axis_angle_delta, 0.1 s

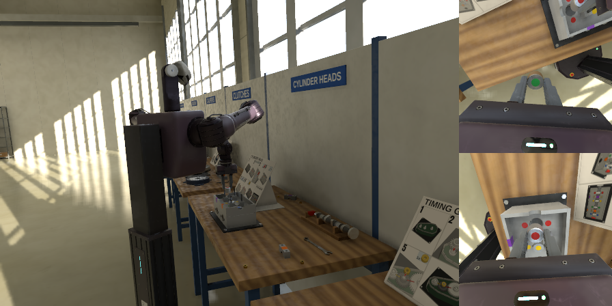R 428 76 157, 0 0 -100, 86 -51 0, 30. L 405 281 263, 7 -10 -99, -83 -55 0, 31. Base. Camera -800 -1182 579, 70 70 -13, 70 -71 -6

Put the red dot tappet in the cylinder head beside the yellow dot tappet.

right position: 0.0 -0.1 -0.6; rotation: 0.09 -0.46 0.88 0.3; gripper: 2.2
left position: 0.0 -0.1 0.0; gripper: 2.2
base: 0.0 0.0 0.0
